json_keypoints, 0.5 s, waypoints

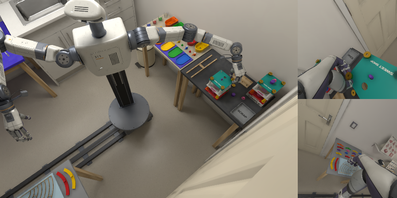R 391 -488 405, 0 0 -100, 100 0 0, 96, tips 15 -12 123, 21 106 124, 4 106 125, -13 107 122, -28 104 102. L 357 783 167, 0 0 -100, -100 -5 0, 19, tips 15 -28 124, 24 -62 125, 6 -62 125, -10 -43 56, -22 -41 51. Base. Camera 891 60 1276, -46 9 -88, 30 95 -6
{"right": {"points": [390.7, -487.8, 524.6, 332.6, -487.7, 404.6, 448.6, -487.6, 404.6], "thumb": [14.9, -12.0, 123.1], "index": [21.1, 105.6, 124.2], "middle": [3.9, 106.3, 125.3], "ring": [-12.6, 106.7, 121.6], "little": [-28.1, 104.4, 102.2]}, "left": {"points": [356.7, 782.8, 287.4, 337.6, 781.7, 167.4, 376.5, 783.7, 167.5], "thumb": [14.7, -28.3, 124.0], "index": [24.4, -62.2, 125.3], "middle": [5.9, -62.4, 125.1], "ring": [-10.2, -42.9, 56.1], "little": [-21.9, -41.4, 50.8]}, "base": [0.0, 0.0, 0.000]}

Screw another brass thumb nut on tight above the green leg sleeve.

{"right": {"points": [390.4, -487.5, 524.9, 332.4, -487.4, 404.9, 448.4, -487.4, 404.9]}, "left": {"points": [355.3, 784.9, 287.1, 332.8, 769.7, 167.3, 376.6, 799.8, 167.0], "thumb": [15.1, -22.6, 124.1], "index": [23.8, -72.5, 125.0], "middle": [5.9, -70.7, 125.2], "ring": [-10.3, -42.4, 59.1], "little": [-20.9, -38.8, 54.9]}}
